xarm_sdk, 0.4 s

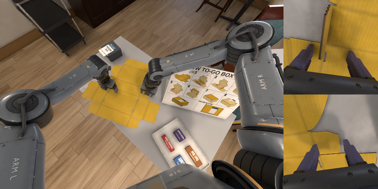R 457 -147 831, 8 9 -99, -65 -75 -12, 60. L 582 79 815, 0 0 -100, -65 -76 0, 80. Base. Head -20 69. Camera 213 -19 1507, 34 -13 -93, -35 -94 0
right.set_servo_cartesian([456.8, -147.4, 830.8, -173.2, 0.1, -40.7])
right.set_gripper_position(541)
left.set_servo_cartesian([581.5, 79.1, 814.8, 179.9, 0.0, -40.9])
left.set_gripper_position(726)
base.move(0.0, 0.0, 0.0)
head.move(-20.4, 68.8)

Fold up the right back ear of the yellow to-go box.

right.set_servo_cartesian([462.3, -141.8, 816.3, -173.3, -0.1, -40.8])
left.set_servo_cartesian([580.7, 79.6, 805.9, 179.9, -0.1, -40.9])
base.move(0.0, 0.1, 0.0)
